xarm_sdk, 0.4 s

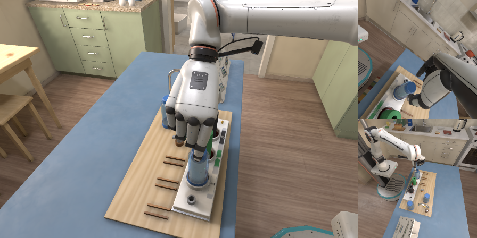R 597 -66 211, 2 0 -100, -4 100 -1, 42, tips 21 23 176, 21 111 178, 9 61 106, -14 57 94, -30 55 85. Base. Camera 543 294 606, 22 -72 -66, -96 -28 -2
arm.set_servo_cartesian([597.3, -65.7, 210.9, -179.7, 1.1, -177.7])
arm.set_gripper_position(261)
arm.move_thumb(21.4, 22.8, 176.4)
arm.move_index(21.0, 110.7, 178.5)
arm.move_middle(9.0, 61.4, 105.9)
arm.move_ring(-13.9, 56.9, 93.9)
arm.move_little(-30.5, 55.1, 84.7)
base.move(0.0, 0.0, 0.0)

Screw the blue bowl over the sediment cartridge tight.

arm.set_servo_cartesian([597.6, -66.0, 206.9, -179.7, 0.4, -174.1])
arm.move_thumb(21.3, 22.2, 176.5)
arm.move_index(21.0, 110.5, 178.5)
arm.move_middle(9.0, 61.4, 106.0)
arm.move_ring(-13.9, 57.0, 94.0)
arm.move_little(-30.2, 55.0, 84.6)
